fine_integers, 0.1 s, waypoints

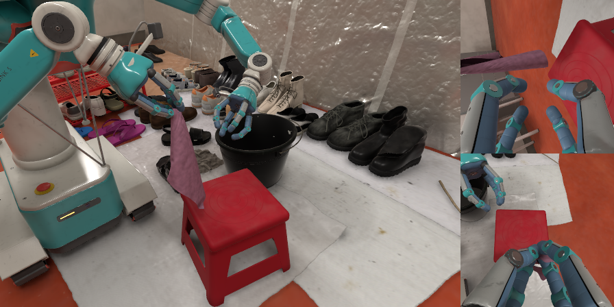R 497 192 507, 35 61 -71, 58 -74 -35, 0, tips 0 -2 124, 8 0 125, 0 9 126, -9 0 127. L 455 355 377, 28 -83 -48, -77 10 -62, 36, tips 0 24 123, 25 0 123, 0 -25 123, -25 0 123. Camera 942 -55 740, -63 54 -56, 66 75 -2
49674,19244,50656,-24106,-6522,-7242,0,0,-241,12386,771,0,12526,0,899,12588,-902,0,12690,45526,35468,37738,13224,-21453,14585,3584,0,2444,12328,2502,0,12297,0,-2480,12301,-2521,0,12294

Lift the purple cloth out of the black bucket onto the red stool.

49654,19235,50538,-24087,-6542,-7267,0,0,1143,11538,-1445,0,11085,0,-1525,11048,1604,0,11131,45385,35438,37831,13234,-21462,14530,3584,0,2442,12332,2528,0,12336,0,-2563,12309,-2532,0,12289
